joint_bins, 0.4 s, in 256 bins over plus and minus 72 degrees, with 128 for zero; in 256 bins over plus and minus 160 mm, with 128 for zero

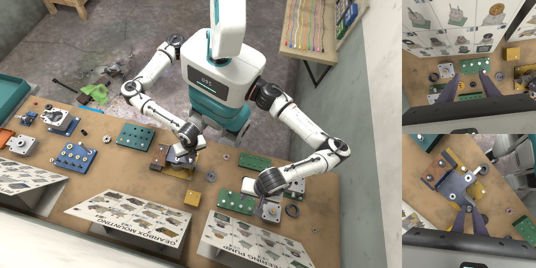R joints 88 -1 -87 89 88 -93 -148, 379 83 116, 0 0 -100, -85 52 0, 20. L joints 97 75 -79 106 97 -106 53, 400 400 212, 0 0 -100, 35 -94 0, 60. Torso joints 394. Base. Camera 674 333 1090, -39 -26 -88, -59 81 2

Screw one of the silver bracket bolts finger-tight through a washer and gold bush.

128 128 128 128 128 128 128 0 128 128 128 128 128 128 128 119 128 128 128 128
